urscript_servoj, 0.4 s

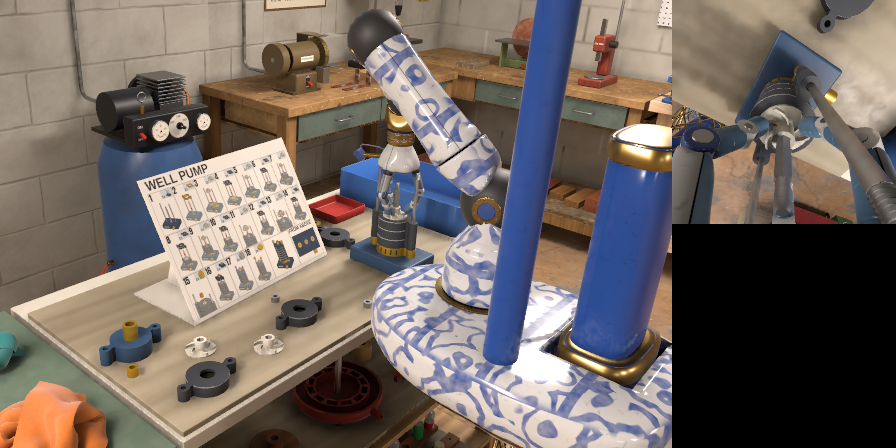R joints -15 44 -63 112 47 57 18, 418 -228 161, 0 0 -100, 2 -100 0, 34, tips 0 -25 147, 21 12 146, -23 13 147. Torso joints 578. Base. Camera -420 961 737, 60 -70 -40, -75 -66 4
servoj([-0.2638, 0.7609, -1.1068, 1.9477, 0.8287, 0.9862, 0.3075])
rq_move(195)
set_thumb([0.000, -0.025, 0.147])
set_index([0.021, 0.012, 0.146])
set_middle([-0.023, 0.013, 0.147])
set_torso([0.578])
set_base([0.000, 0.000, 0.0000])

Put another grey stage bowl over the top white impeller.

servoj([-0.3071, 0.7029, -1.1741, 1.9164, 0.7509, 1.0566, 0.3605])
rq_move(177)
set_thumb([0.000, -0.032, 0.147])
set_index([0.028, 0.016, 0.146])
set_middle([-0.028, 0.016, 0.147])
